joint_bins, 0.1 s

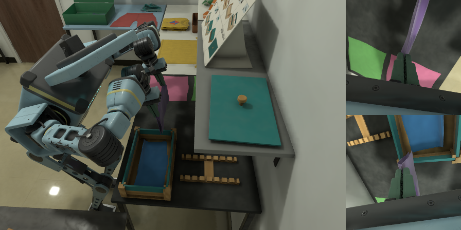R joints 143 26 -83 114 93 -96 -5, 469 -64 215, 33 1 -94, -94 -5 -33, 2. L joints 139 40 -78 123 -88 101 -5, 459 154 217, 34 3 -94, -94 -5 -34, 2. Torso joints 306. Base. Camera 658 -769 910, -12 71 -70, 99 14 -3

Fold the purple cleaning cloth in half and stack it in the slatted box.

128 130 128 129 128 128 127 3 128 126 128 127 128 128 129 3 128 128 128 128
